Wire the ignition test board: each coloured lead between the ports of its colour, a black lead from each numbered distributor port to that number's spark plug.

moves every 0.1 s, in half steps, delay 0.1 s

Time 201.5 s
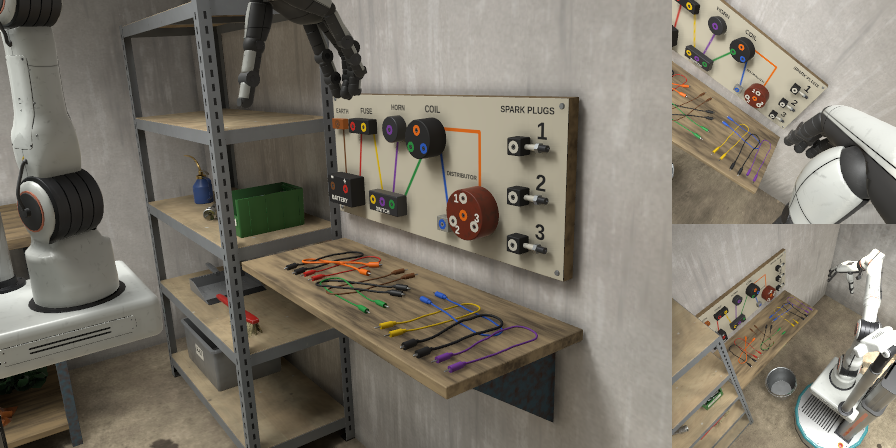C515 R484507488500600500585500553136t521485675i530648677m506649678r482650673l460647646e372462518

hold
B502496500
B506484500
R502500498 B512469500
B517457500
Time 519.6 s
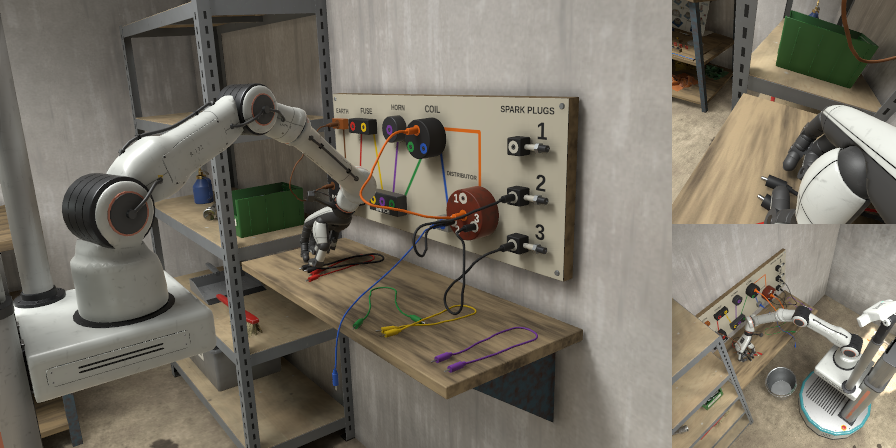C515 R472632650470595488462500592012t525543654i525591657m509562606r486557594l470555585e453517560

hold
R499496496
hold
hold
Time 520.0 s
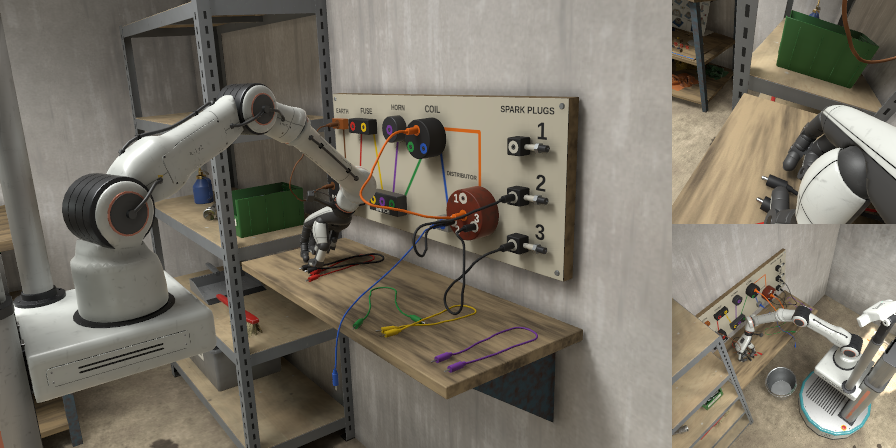C515 R472632650470595488461500592013t525542655i525591657m509562606r486557594l470555585e453517560

hold
hold
hold
R496498501
R493498507
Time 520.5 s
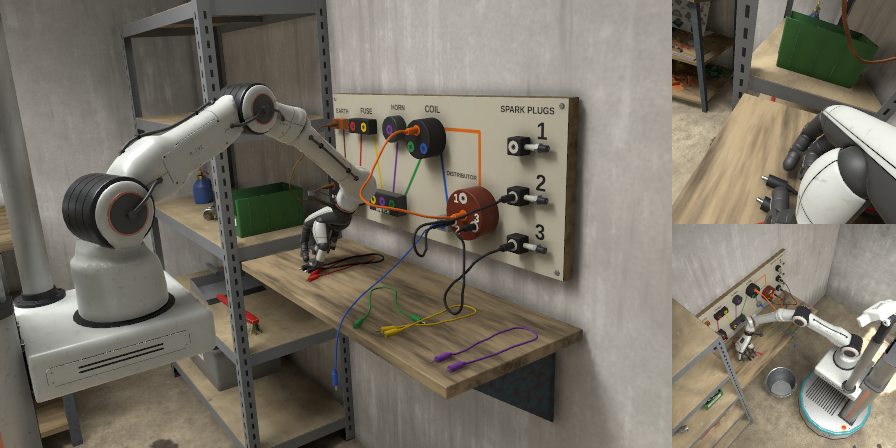C515 R472632650470595488461500592013t525542655i525591657m509562606r486557594l470555585e453517560

R490500513
R490504517
R489508521
R487510522
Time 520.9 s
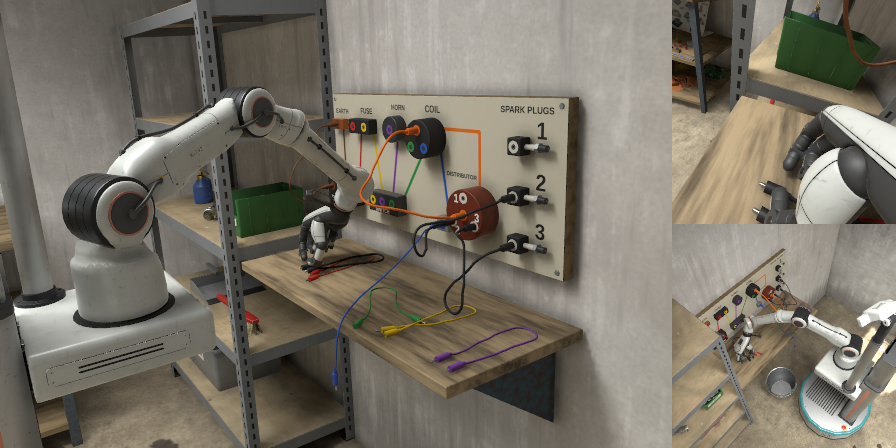C515 R470632654470595488461500592014t525542654i525591657m509562606r486557594l470555585e452519561

R487514522t499501501
R490518517
R493516505
R494516497t497497504
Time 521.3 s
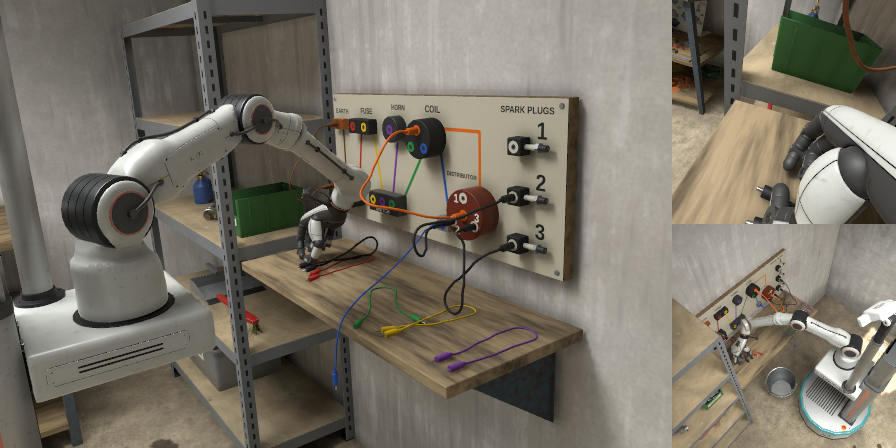C515 R468633659470595488461500592010t527545652i525591657m509562606r486557594l470555585e451523564

Rt496496504
Rt495494505
R497516492t495493505
Rt494492505
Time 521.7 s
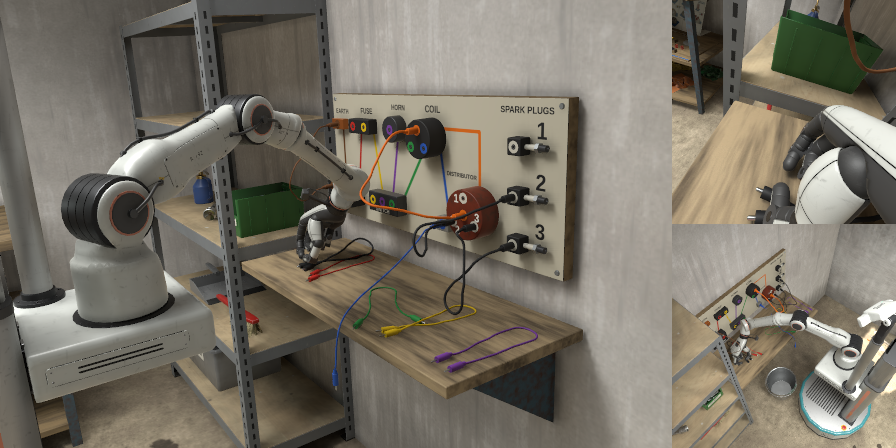C515 R468633659471595488462500592009t526546652i525591657m509562606r486557594l470555585e451523564

Rt494492505
R499522492t494491506
R499528492t494491506
R499500496500500500500t493490506
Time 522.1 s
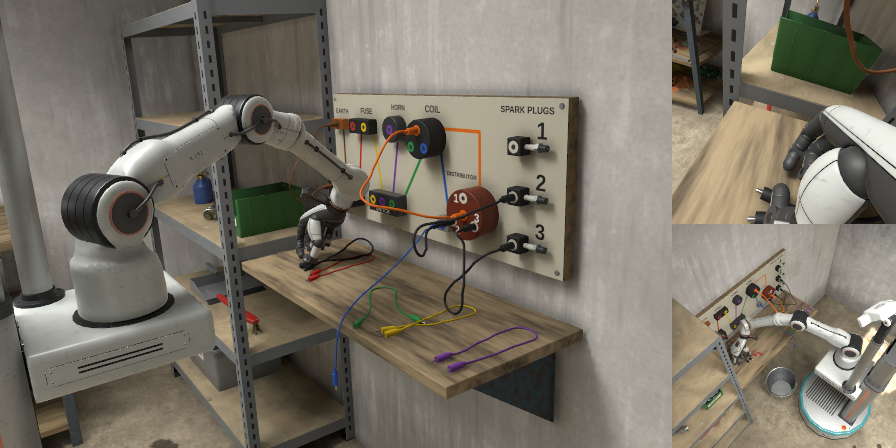C515 R468633660471595488462500592010t526546653i525591657m509562606r486557594l470555585e451523564

Rt493489506
R499504496t494491504
hold
Rt498496502
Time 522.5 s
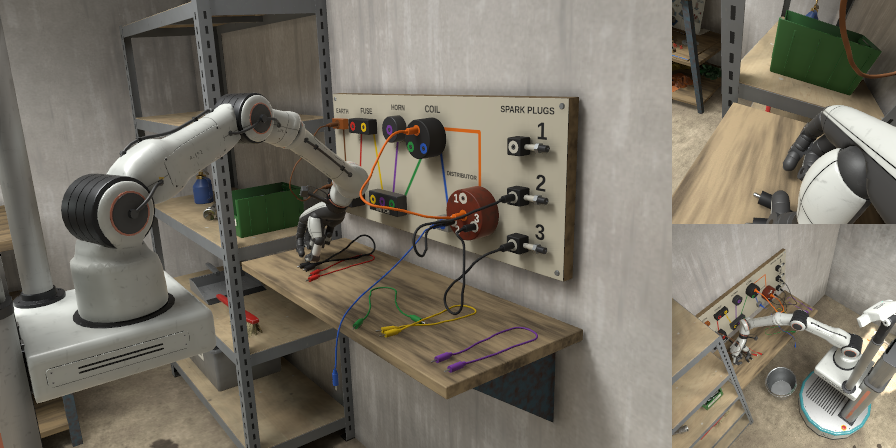C515 R468631660471595487462501592016t521539657i525591657m509562606r486557594l470555585e451522564

Rt500497502
Rt501499502
Rt502499501
Rt502500501
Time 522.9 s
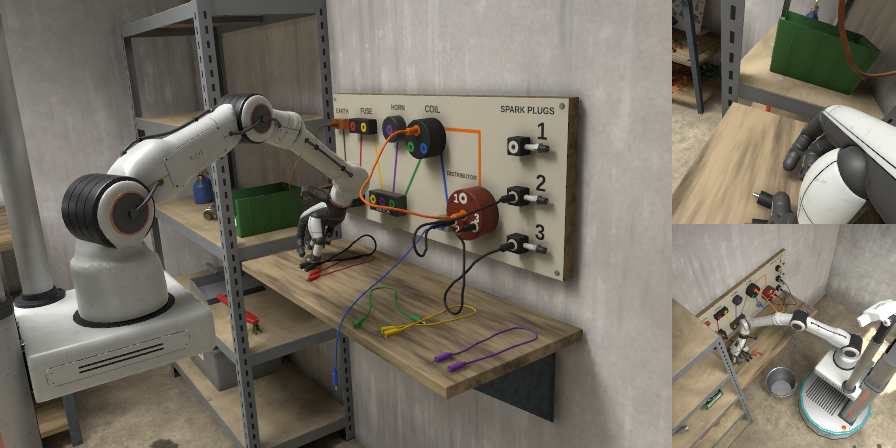C515 R468631660471595487462501592016t521539657i525591657m509562606r486557594l470555585e451522564

Rt503499501
Rt503500501
Rt503500500
hold
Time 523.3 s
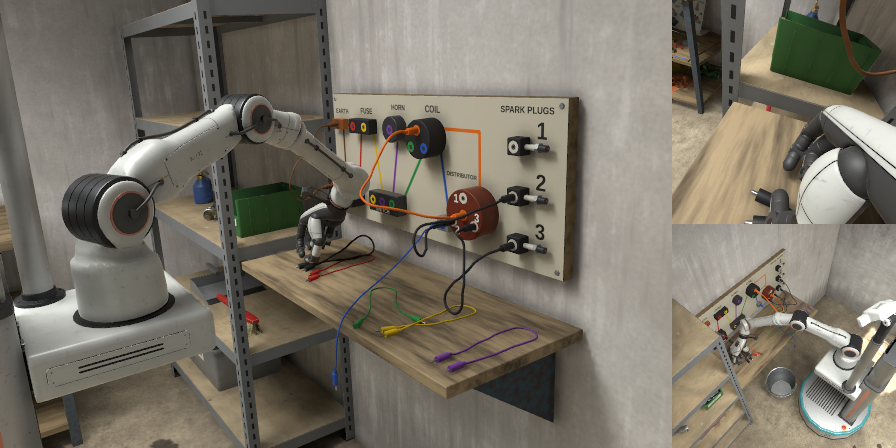C515 R468632660471595487462500592014t524541656i525591657m509562606r486557594l470555585e451522564

Rt501500500
R499504494
R502502484
R503500474t499500500
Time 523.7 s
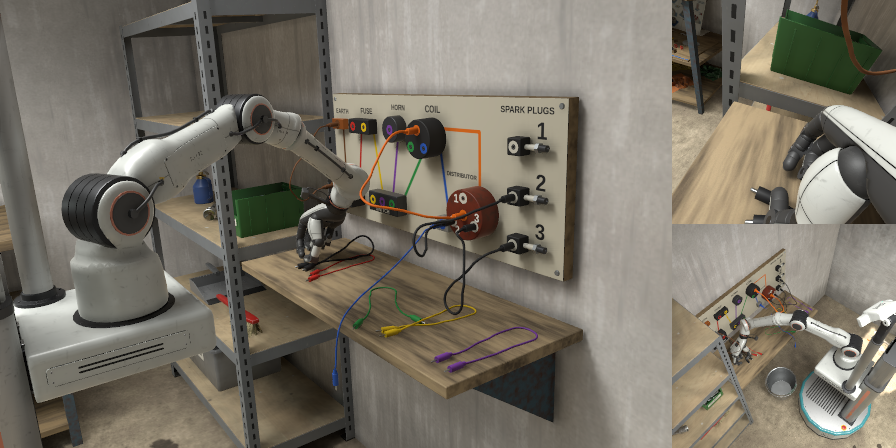C515 R468632660471595488462500592013t525542655i525591657m509562606r486557594l470555585e451522564

R506500469
R506500471
R505500478
hold
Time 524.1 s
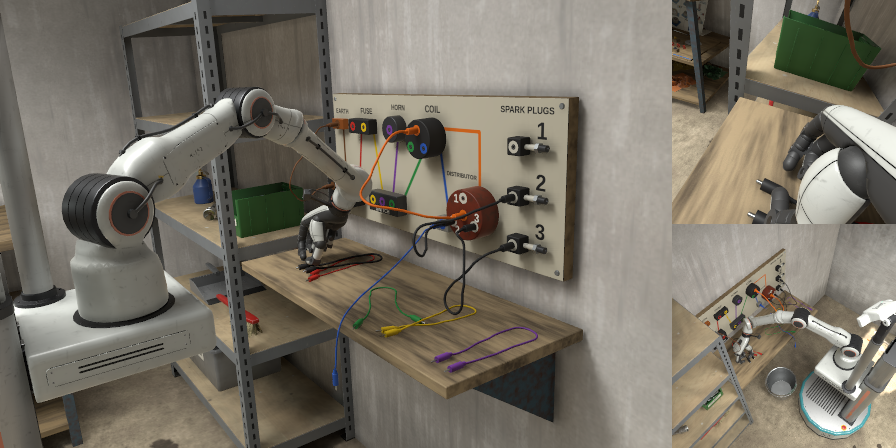C515 R470632654471595488462500592013t524542655i525591657m509562606r486557594l470555585e452519562

hold
hold
hold
R497498490
R496496481
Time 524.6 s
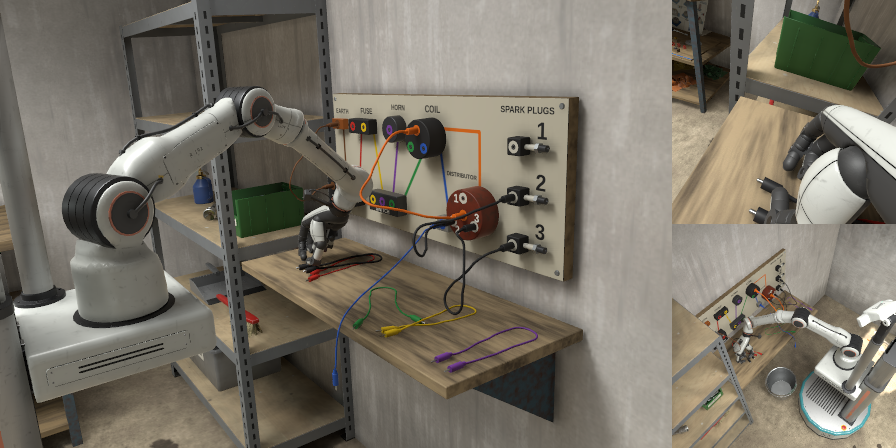C515 R470632654471595488462500592013t524542655i525591657m509562606r486557594l470555585e452519561

R498496484
hold
hold
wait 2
Rt500503500i500497500
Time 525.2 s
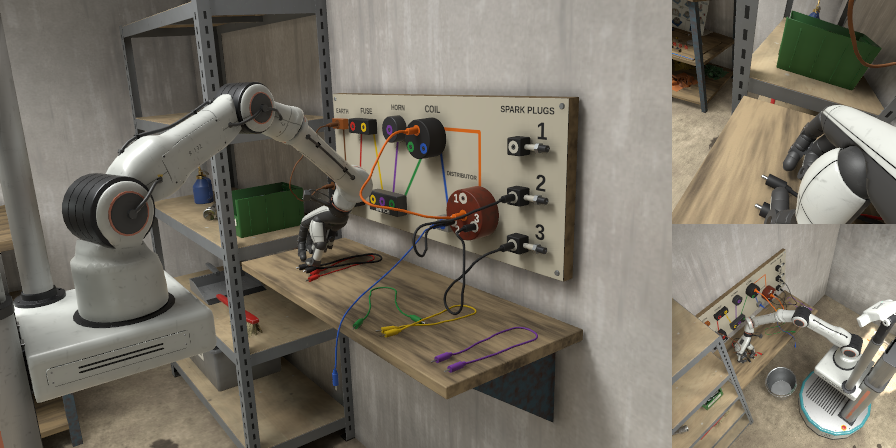C515 R470632652471595488462500592013t524542655i525591657m509562606r486557594l470555585e452517560

Rt500505500i501495500
hold
Rt500503500i501495500
Rt500502500i500495500
Rt500502500i500495500
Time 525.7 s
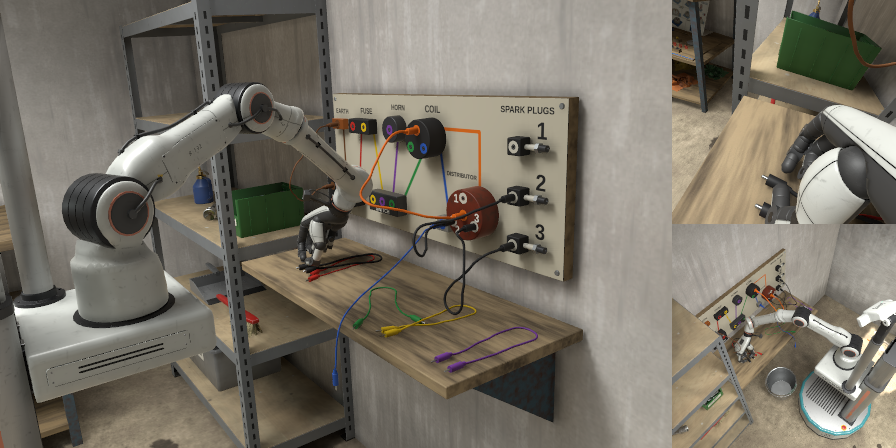C515 R470632652471595488462500592006t525547655i526586657m509562605r486557594l470555585e452517561

Rt500503500i500495500
Rt500504500i501495500
Rt500504500i501494500
Rt500504500i501494500
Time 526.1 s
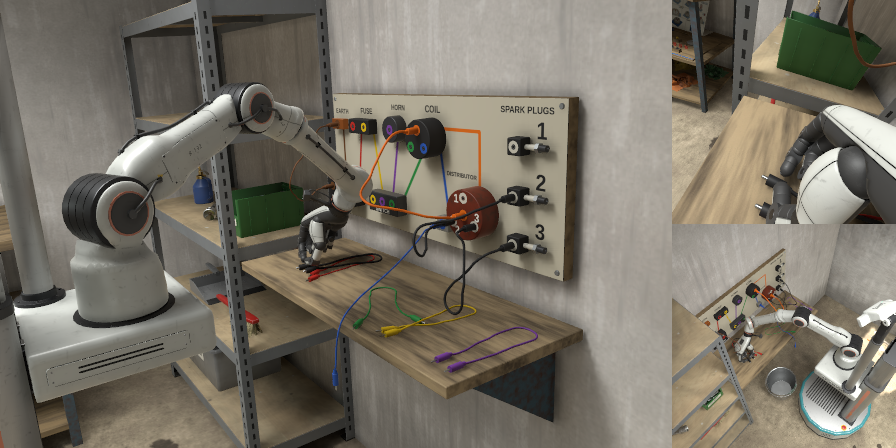C515 R470632652471595488462500592000t525550655i526581657m509562605r486557594l470555585e452517561

Rt500504500i500495500
Rt500504499
R496500497t500505499
Rt500504498i501495497m500500499r500500499l500500499
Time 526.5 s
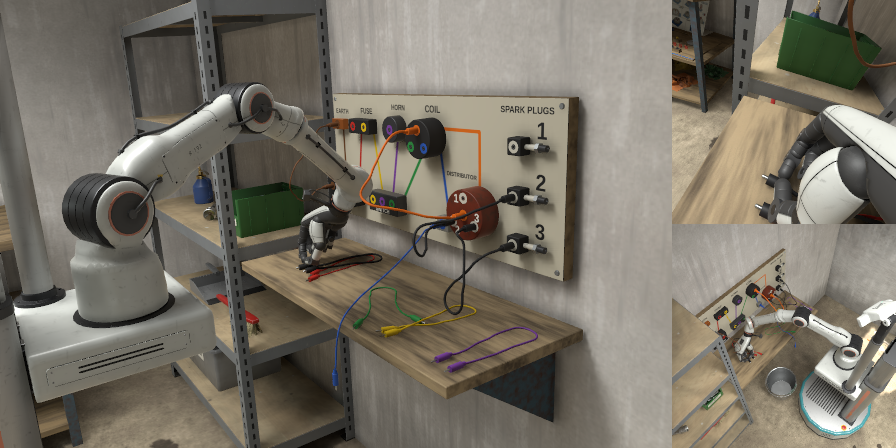C515 R470632652471595488462500592000t525554655i526575658m509562605r486557594l470555585e452517561

Rt500504498i501494497m500500497r500500497l501501497
Ri501494497m500500496r500500496l501501496
R499500496t501504498i501494497m500500496r500500496
Rt501505498i501494497m500500497r500501497l500500497
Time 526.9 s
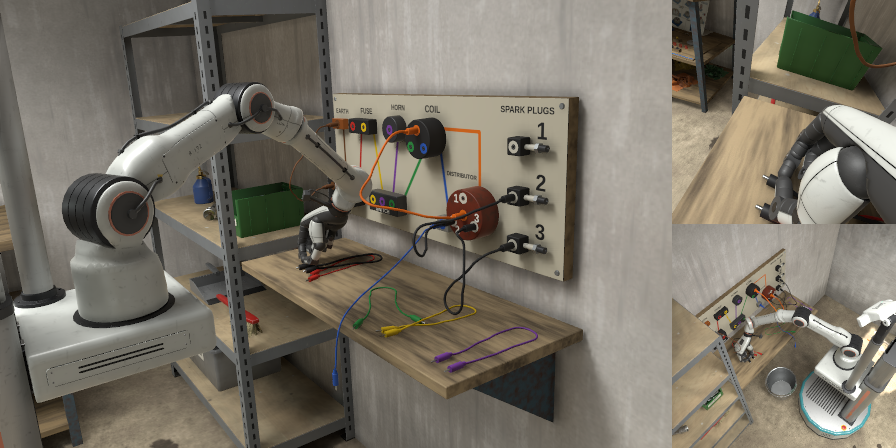C515 R469632652471595488462500592000t524557654i527573657m509562603r486557591l470556582e452517561

Rm500500497r500501498l500500498
Rt501506497i501493496r500501498
Rt501507497
hold
Rt500500499i500501498m500500501r500500501l500500501
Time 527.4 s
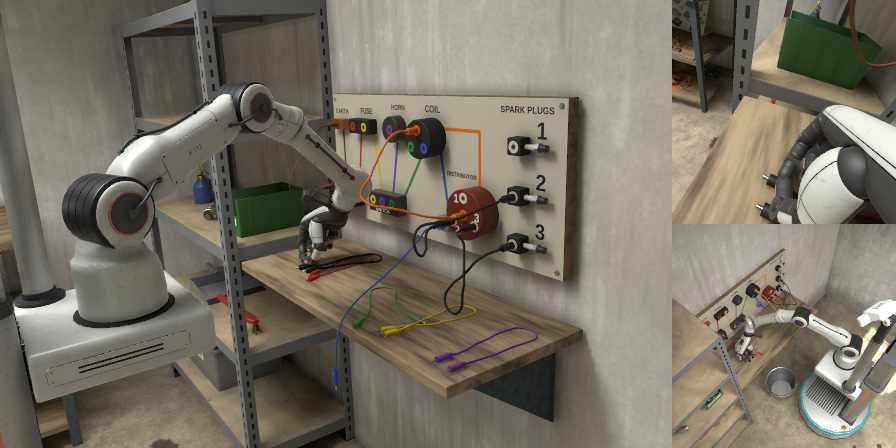C515 R469632652471595488462500592000t525557654i527573656m509562599r486558588l470556579e452516561

Rt499487500i498515500m500500503r500500503l500500502
Rt499479503i497524500m500499505l501498504
Rt499480501i497522501m499499505r500500503l501499504
Rm500500503r500500503
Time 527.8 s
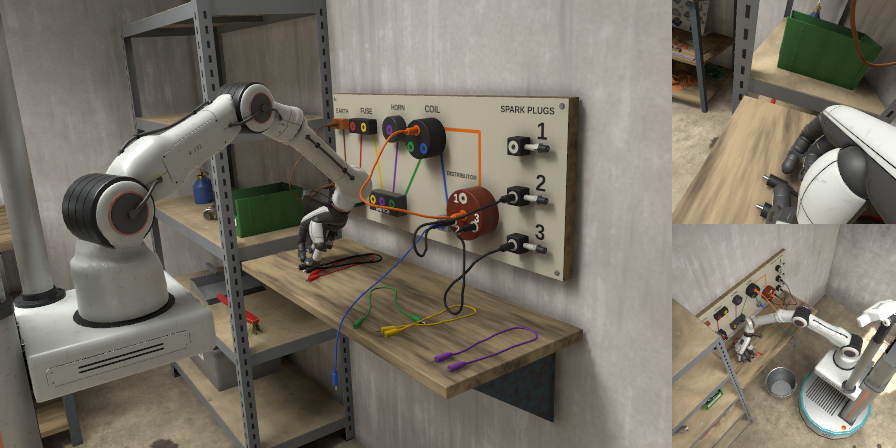C515 R469632652471595488462500592017t524539655i524594656m509561603r486558591l470555583e452517561

Rt500497499m500501502
Rr500499502l500500501
hold
hold
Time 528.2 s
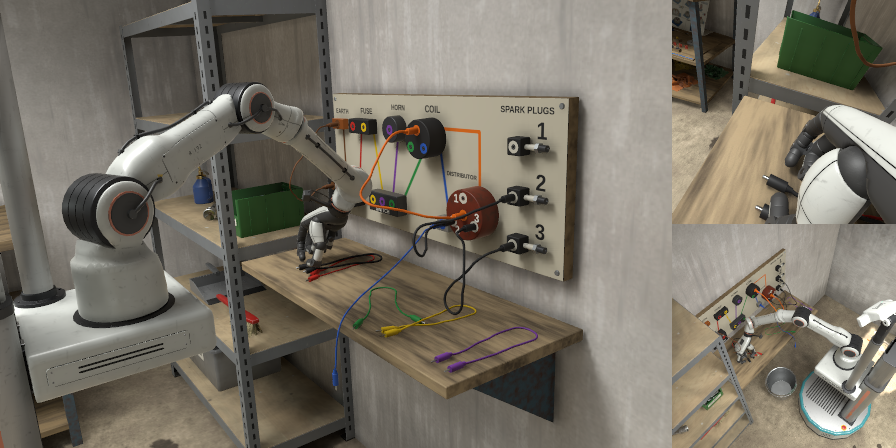C515 R469632652471595488462500592023t523536654i524598656m509562605r486557593l470555584e452517561

Ri500499500
hold
hold
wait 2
R501486496500504500500
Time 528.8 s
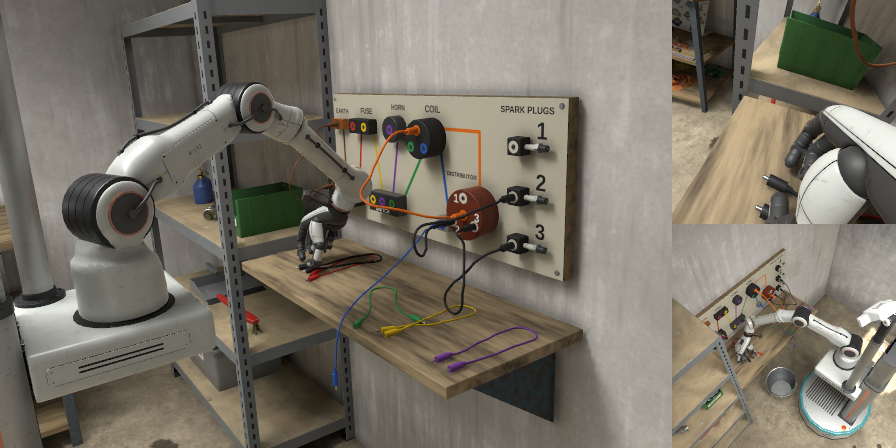C515 R469632652471595488462500592022t524536654i524597656m509562605r486557594l470555585e452517561

R501476496500510500500
R501476494502518502500
R501486492501524504500
R505494493501530504500
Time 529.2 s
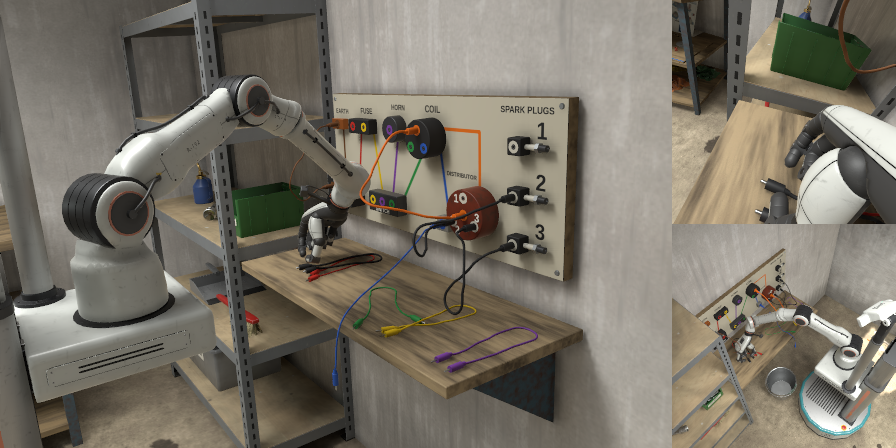C515 R469629651469595490469500595022t524536654i524597656m509562605r486557594l470555585e451512559

R507498491499532504500
R508500489499534504500
R506502489501536504500
R506502489501534504500
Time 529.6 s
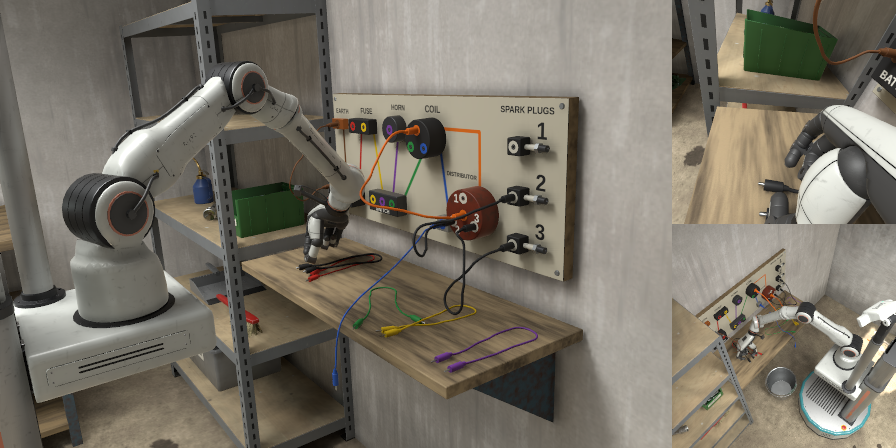C515 R471628651464593498492499600022t524536654i524597656m509562605r486557594l470555585e450506555

R506500489501534504500
R506500489500536502500
R504500488500534502500
R504502488499530504500
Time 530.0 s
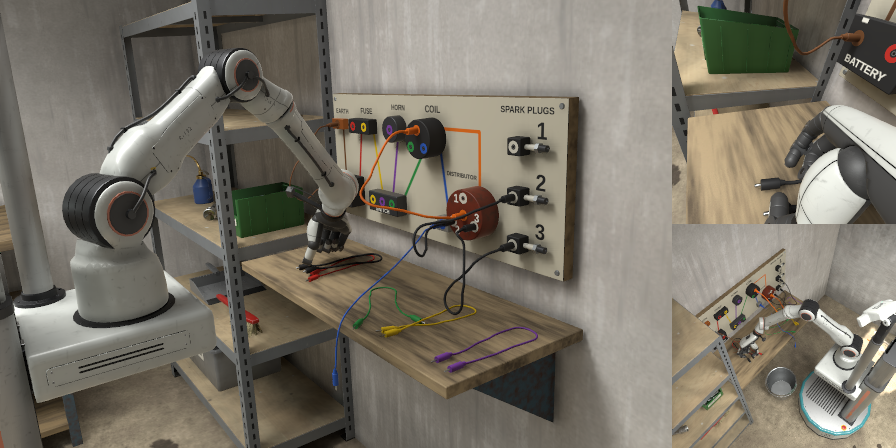C515 R472628649462592508519499598022t524536654i524597656m509562605r486557594l470555585e448499552

R506504489499528504500
R505510491502520502500
R501514492500512500500
R501512494
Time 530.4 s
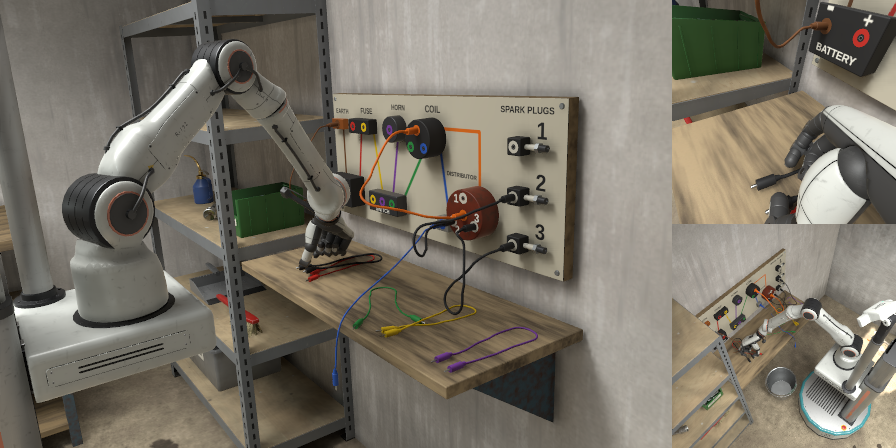C515 R473629648461591517539500592022t524536654i524597656m509562605r486557594l470555585e446496550

hold
hold
hold
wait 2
R498500500
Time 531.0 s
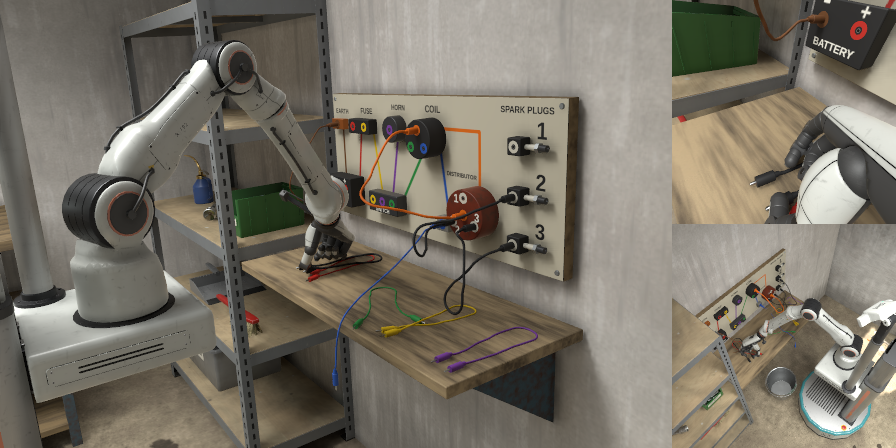C515 R474631648462591517541500591022t524536654i524597656m509562605r486557594l470555585e446497550

hold
hold
hold
hold
R496498499
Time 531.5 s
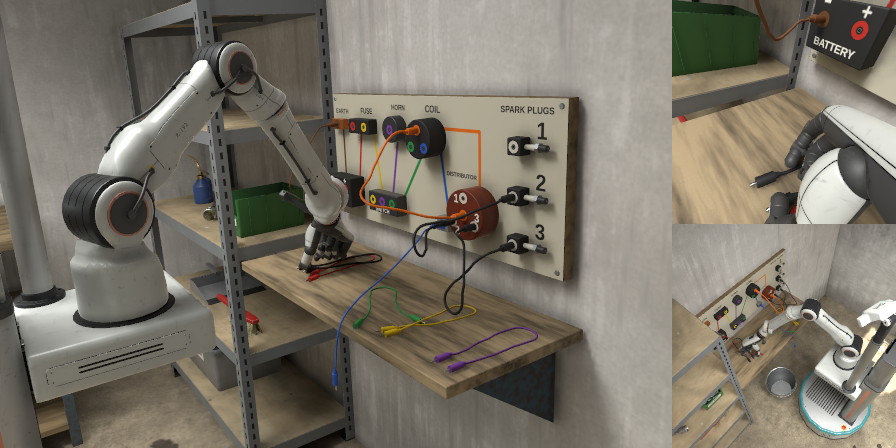C515 R474631648462591517541500591022t524536654i524597656m509562605r486557594l470555585e446497551

R492500503
R489500505
R489502505
R490500503
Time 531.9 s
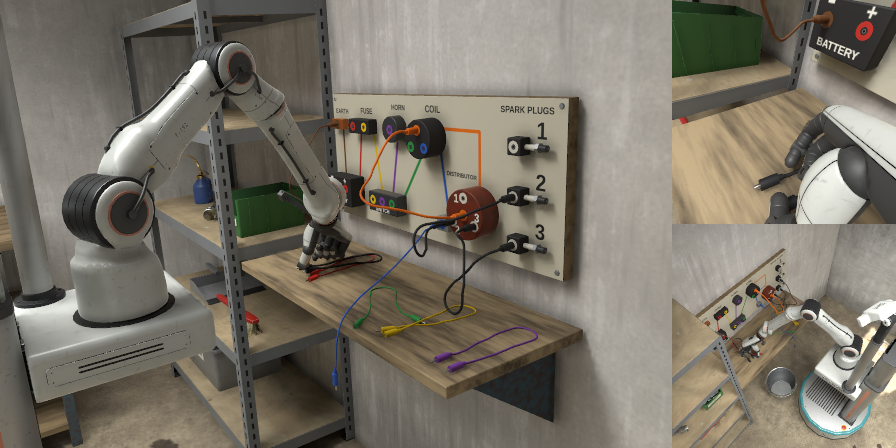C515 R472631649462591517541500591022t524536654i524597656m509562605r486557594l470555585e445497551

R490500503
R490502503
R490504503
R492506503
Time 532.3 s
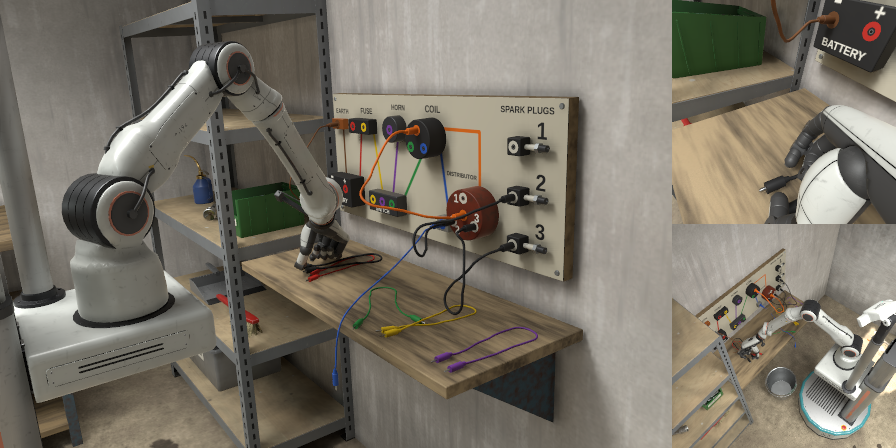C515 R470632650462591517541500591022t524536654i524597656m509562605r486557594l470555585e444497552

R494506501
R496508499
R496508499
R496510499
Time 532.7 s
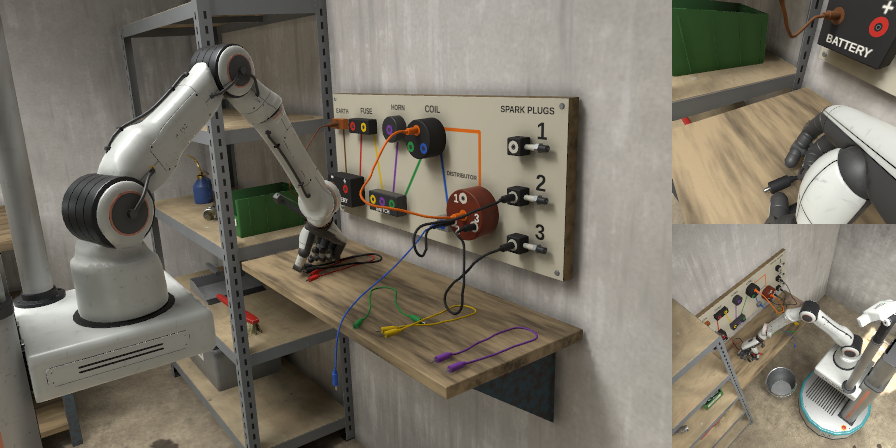C515 R469634651462591517541500591022t524536654i524597656m509562605r486557594l470555585e444498553

R496512497
R499512496
R498510498
R499498496
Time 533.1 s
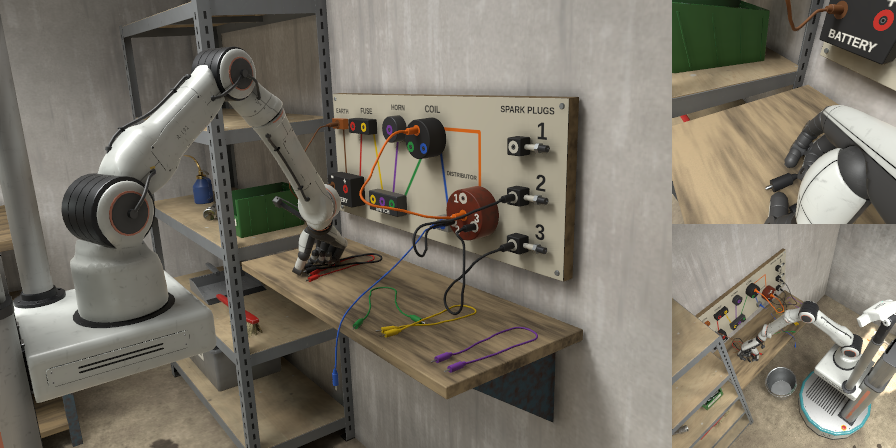C515 R469636652462591517541500591022t524536654i524597656m509562605r486557594l470555585e445500554

hold
hold
R498500498
hold
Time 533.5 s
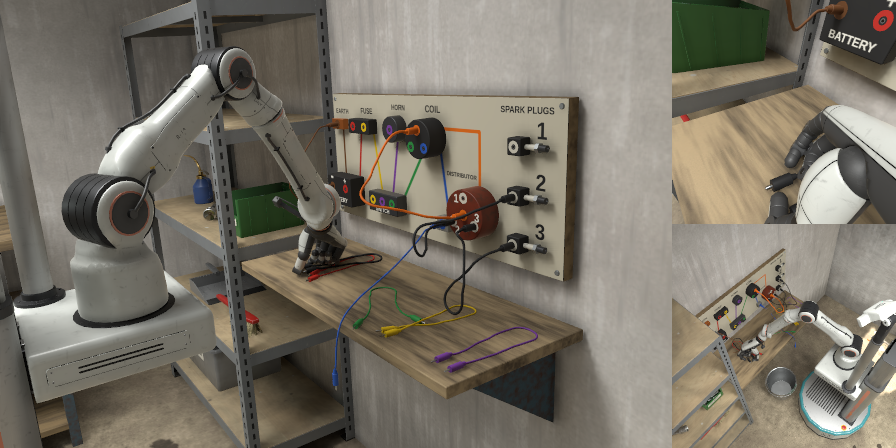C515 R469636651462591517541500591022t524536654i524597656m509562605r486557594l470555585e445499554

hold
Rt500503500i500497500
Rt501505500i501495500
hold
Rt500503500i500495500
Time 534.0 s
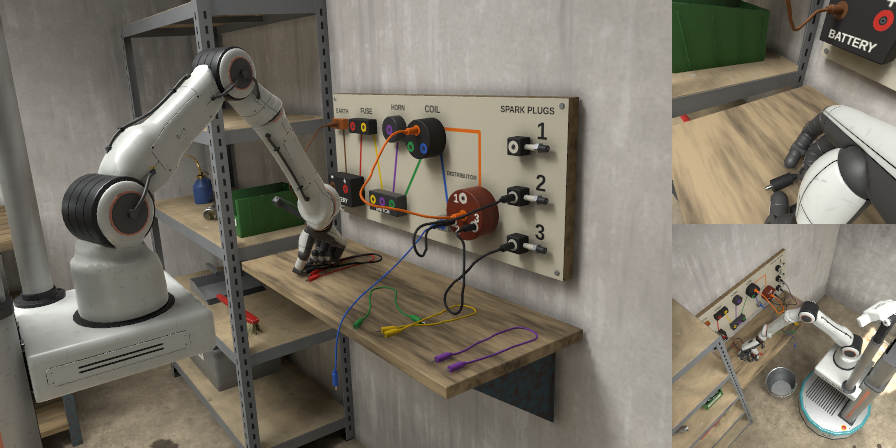C515 R469636651462591517541500591019t524538654i524595656m509562605r486557594l470555585e445499554

Rt500502500i500495500
hold
Rt500502500i501495500
Rt500503500i501495500
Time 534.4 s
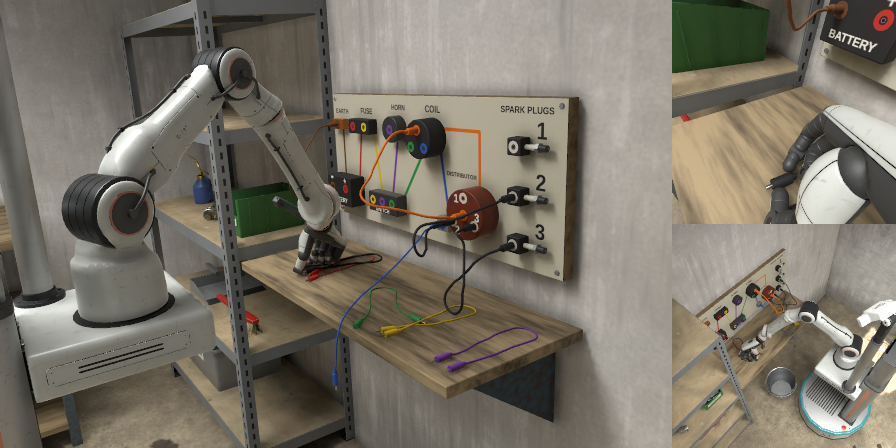C515 R469636651462591517541500591013t525542654i525589657m509562605r486557594l470555585e445499554

Rt500503500i501495500
Rt500505498i500495498m500500499r500500499l500500499
R498500498t501514493i502487492m500500496r500501496l501501497
Rt503522489i504480487m500499495r500500496l501501496
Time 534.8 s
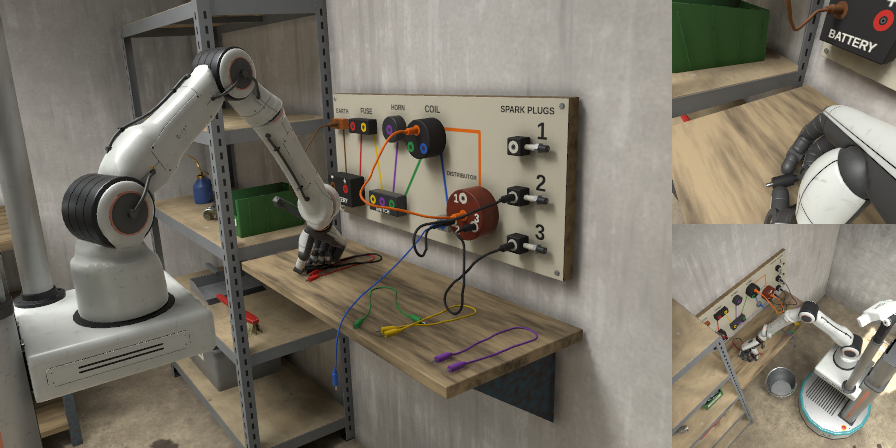C515 R469636651462591517541500591008t525544655i526584657m509562605r486557594l470555585e445499554

R498502498t503521490i504481489m500500495r500500496l501501496
Rt502522491i503482492m500500495r499500496l501501496
R496502497t502522490i504482492m500500496r499500496
Rt501523489i503480490m500500496r500501496l500501497
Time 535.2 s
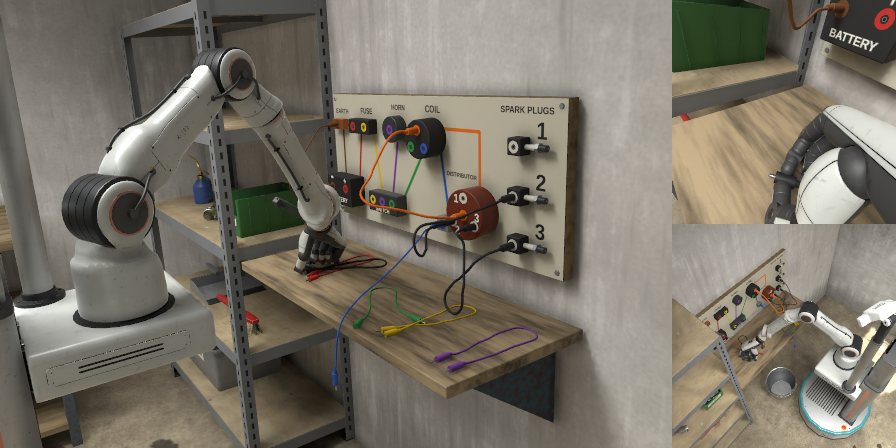C515 R469636652462591517541500591000t526550653i527579653m509562599r486557588l470556580e445500554

Rt502524487i503478488m500500496r500501496l500501497
R499500496502500500500m500500496r500501496l500501497
Rm500500496r500501496l500501497
R499502496
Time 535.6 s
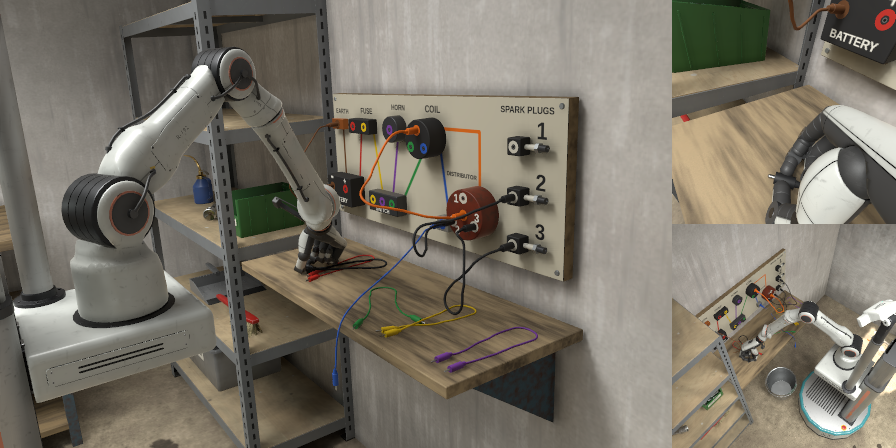C515 R468636652462591517541500591000t526550654i526579655m509561593r486558584l470558576e445500554

Rm500501497r499502498l500501498
hold
Ri504479488m500502498r499502498
hold
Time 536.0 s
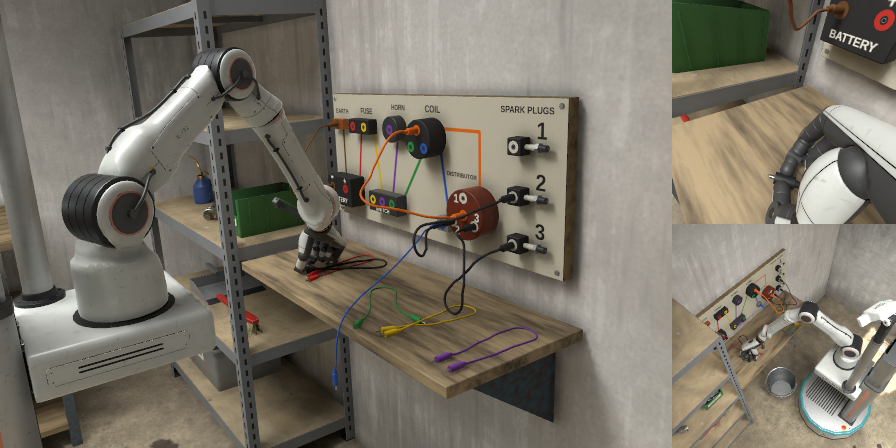C515 R468636652462591517541500591000t526550654i526579655m509562590r486559581l469559573e445500554

hold
hold
hold
R501498504
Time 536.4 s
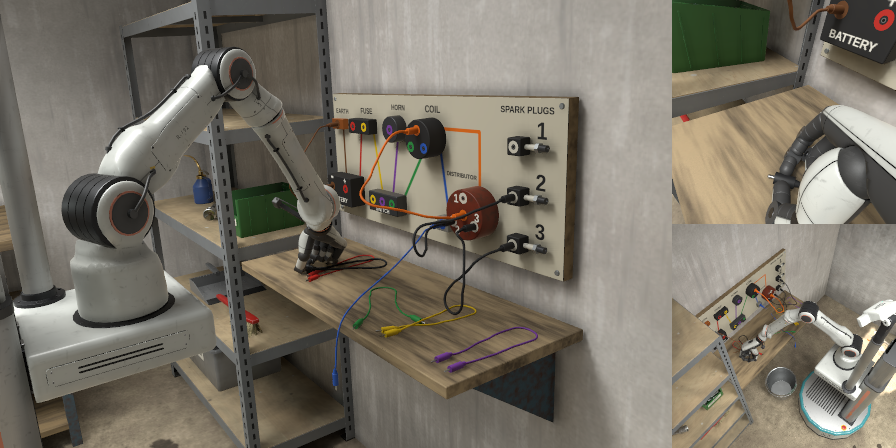C515 R468636652462591517541500591000t526550654i527579655m509564589r485560580l469559573e445500554

R504496513
R509496523
R514498528
R516500530
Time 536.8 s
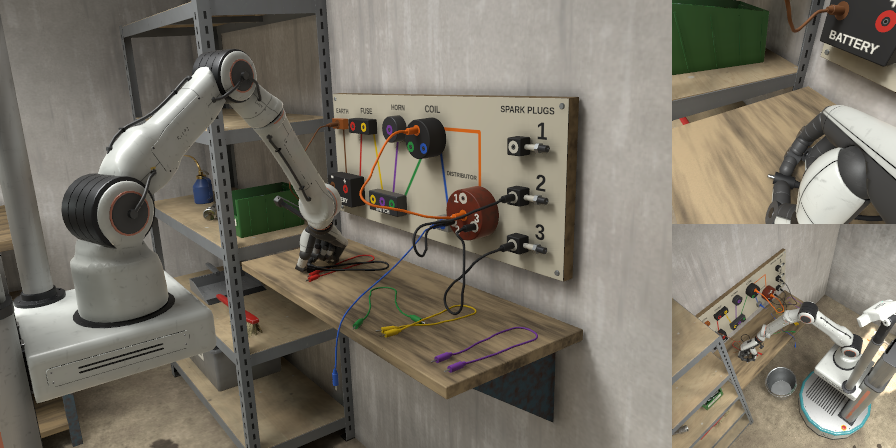C515 R470636655462591517541500591000t526550654i527579655m509564589r485560580l469559573e445501555

R512504528
R508502517
R501502504
Rt502525486i503479488r500501499
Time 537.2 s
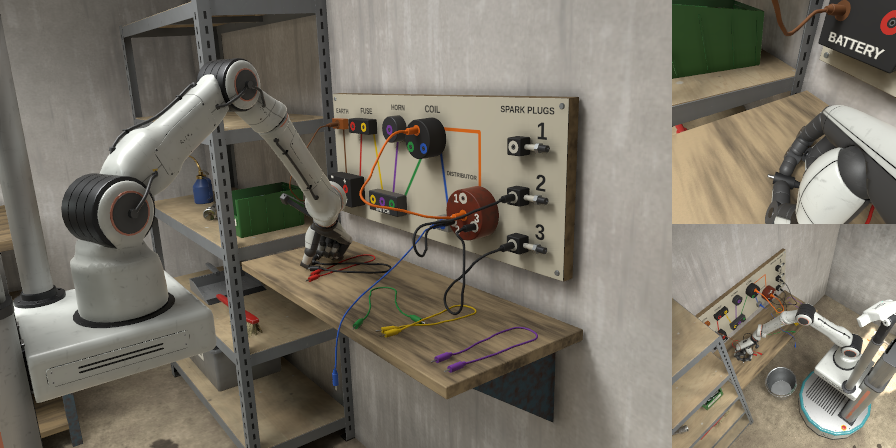C515 R472636661462591517541500591000t526550654i527579655m509564589r485560580l469559573e446505558

hold
R498500498
hold
hold
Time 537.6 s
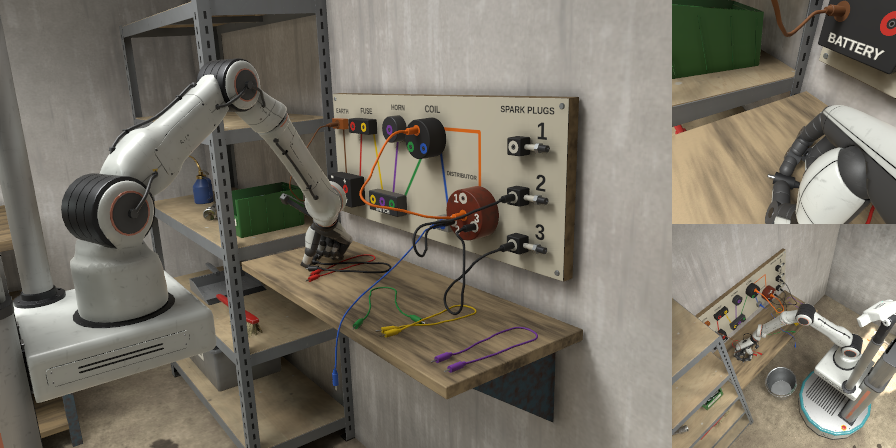C515 R472636661462591517541500591000t526550654i527579655m509564589r486561579l469559573e446505558

R499500496
hold
R498500498
hold
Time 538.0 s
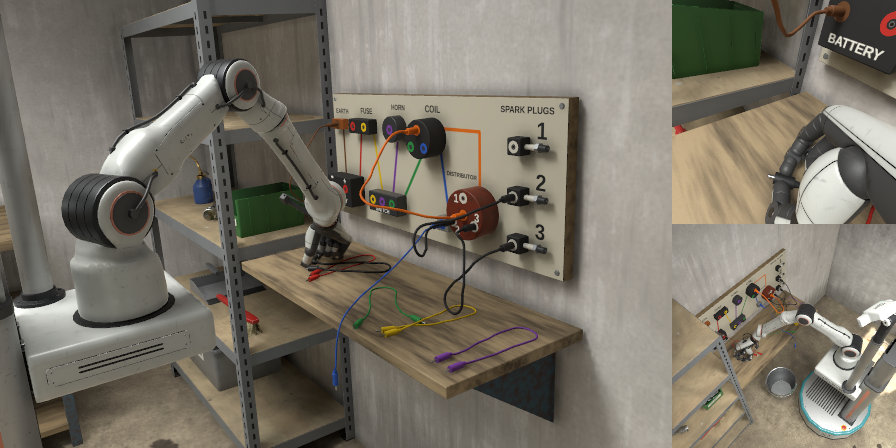C515 R472636661462591517541500591000t526550654i527579655m509564589r486561579l469559573e446505558

hold
hold
Rt502519490i502484492
Rt501507497i501494498
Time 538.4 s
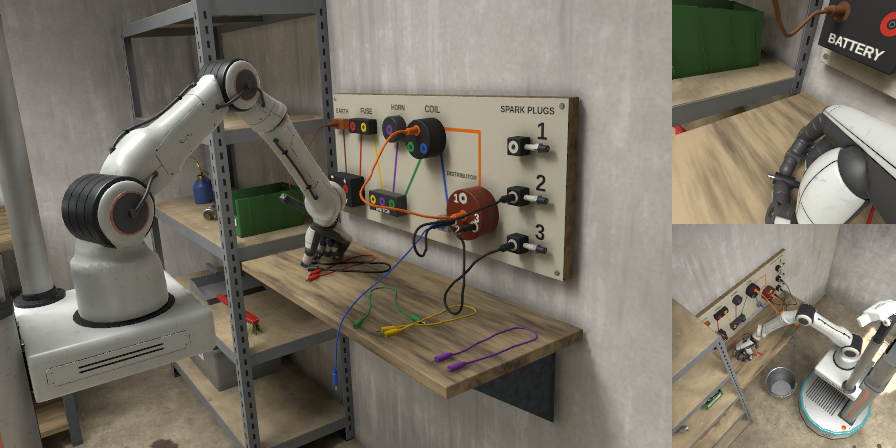C515 R472636661462591517541500591000t526550654i527579655m509564589r486561579l469559573e446505558

Rt500499500i501500500
Rt500499500i501501500
R499500496t500498500i500502500
Rt500498500i500502500r501500500l499500500
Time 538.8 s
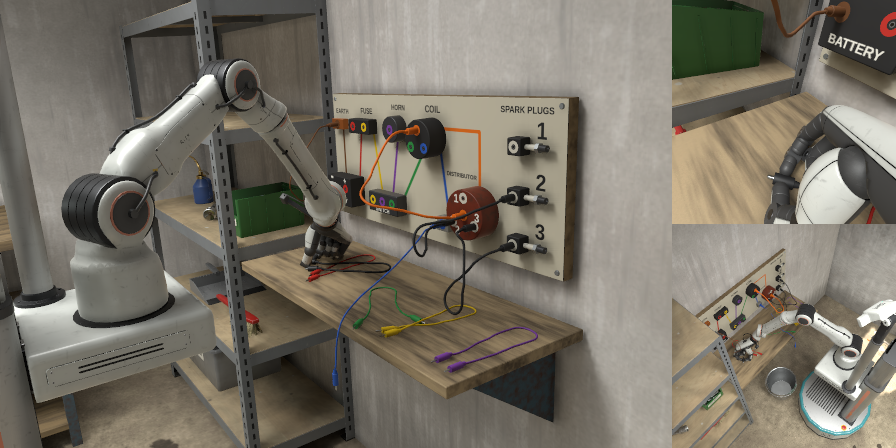C515 R472636661462591517541500591003t526548654i527580656m509564589r486561579l469559573e446505558

Rt500497500i500503500
Rt500497499i500503499
Rr499500500l501500500
Ri500501500l501500500
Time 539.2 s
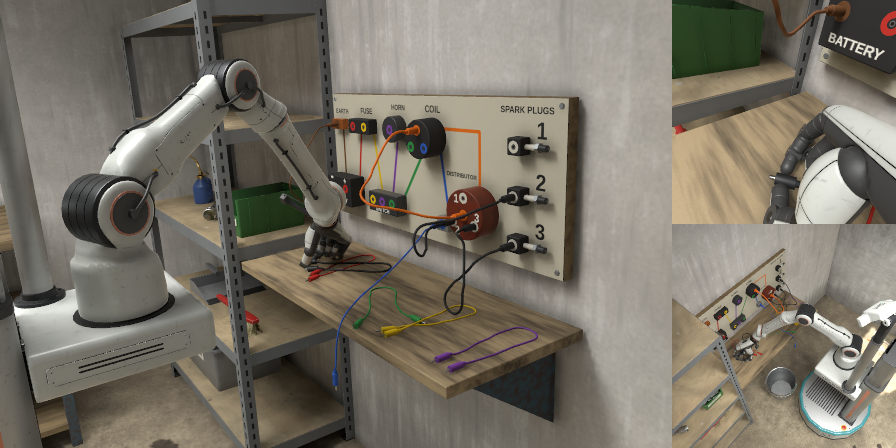C515 R472636661462591517541500591008t526545654i527584655m509564589r487561579l468559573e446505558

Ri500499500
Rt499501501i499501501m500499505r500499502l501498503
R501498496t499502501i499502501m500499508r500499505l501499504
Rm500499508r500498505l502496505
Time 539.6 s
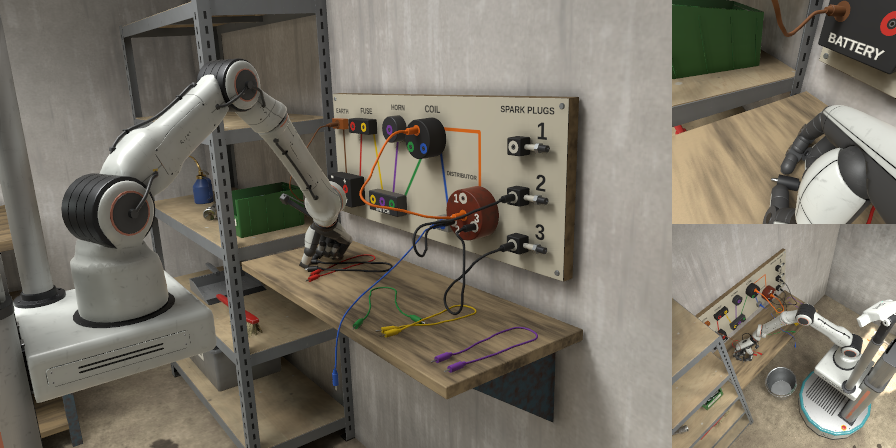C515 R472636661462591517541500591008t526545654i526585656m509563593r486560582l469558575e446505558

R503498494t499501500m500499508r500499503l502497504
Rr500499503l501498504
R503500494r500500503
R503500496
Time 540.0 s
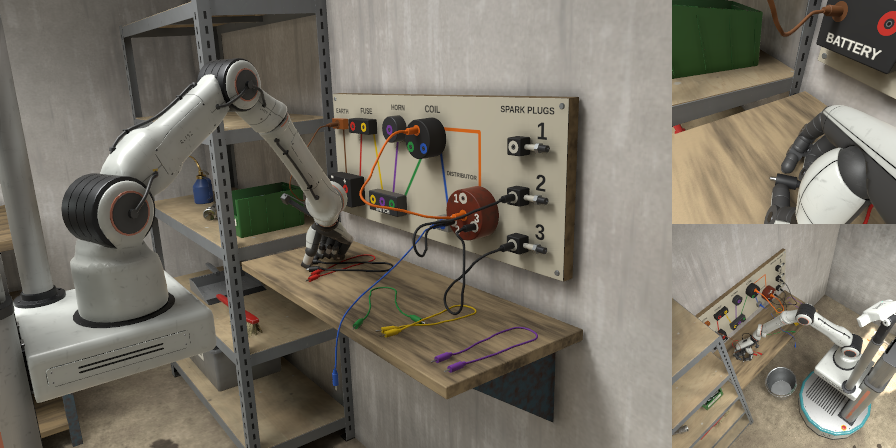C515 R473636661462591517541500591007t525546654i526586656m509562601r486558586l470555579e446505558

R503500496r500500503l500501502
Rr500499502
R499500496500500498500t499500501r500499502
hold
